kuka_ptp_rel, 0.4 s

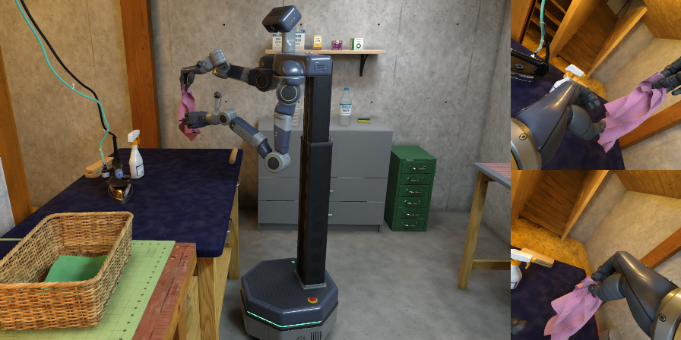R joints 43 100 -68 115 44 -115 86, 499 -230 1273, 34 -22 -91, 76 -51 41, 0, tips 14 38 125, 22 50 125, 4 50 126, -13 47 122, -28 49 109. L joints -15 12 -21 110 11 -40 78, 464 -135 1144, 16 -96 -21, -99 -17 0, 32, tips 15 -24 124, 21 -70 125, 4 -71 125, -12 -71 121, -28 -73 110. Torso joints 680. Base. Camera 516 1797 1511, -17 -93 -32, -98 18 0

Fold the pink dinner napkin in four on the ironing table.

L: PTP_REL {A1 -9.22, A2 3.45, A3 0.63, A4 -3.21, A5 -19.99, A6 -1.17, A7 18.52}
L: GRIP(23.3)
L: SET_thumb({thumb_x -0.1, thumb_y -4.7, thumb_z 0.0})
L: SET_index({index_x 0.0, index_y 3.6, index_z 0.0})
L: SET_middle({middle_x 0.0, middle_y 4.4, middle_z -0.1})
L: SET_ring({ring_x 0.0, ring_y 6.0, ring_z 0.0})
L: SET_little({little_x 0.1, little_y 7.1, little_z 0.0})
